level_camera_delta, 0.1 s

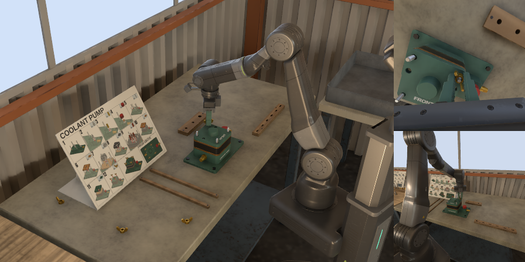R 62 1045 1652, -1 100 0, 2 0 100, 15. Base. Camera 1169, 1 55 83, 100 -1 0

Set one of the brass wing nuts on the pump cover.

R501501500500500500525 B500500500
